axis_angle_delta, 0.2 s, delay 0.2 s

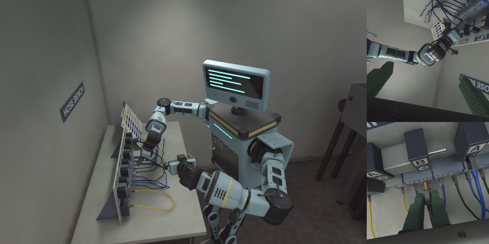R 538 -243 200, 47 -15 -87, -31 -95 0, 13. L 437 106 451, -15 -93 -33, 99 -15 0, 110. Base. Camera 761 833 1085, -38 -78 -49, -90 44 1

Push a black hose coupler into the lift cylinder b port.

right position: 0.5 -0.1 -0.3; rotation: 0.41 -0.66 0.62 0.5; gripper: 0.0
left position: 0.0 0.0 0.0; rotation: 0.98 -0.13 0.14 0.1
